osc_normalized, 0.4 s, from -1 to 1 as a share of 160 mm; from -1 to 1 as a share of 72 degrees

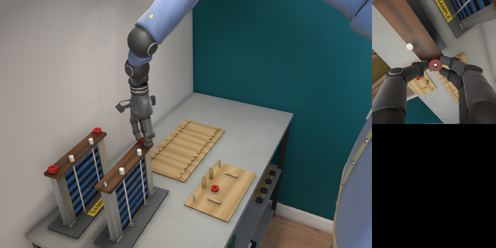R 805 -130 275, 0 0 -100, 83 -56 0, 23, tips 0 -22 177, 15 23 178, -15 23 178. Base. Camera 217 637 907, 41 -75 -52, -88 -47 -2

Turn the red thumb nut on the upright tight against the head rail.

[0.015, 0.006, -0.007, -0.001, 0.000, -0.547, 0.91, 0.000, 0.008, -0.004, 0.000, 0.000, 0.000, 0.000, -0.007, -0.001, 0.000, 0.001, 0.001]
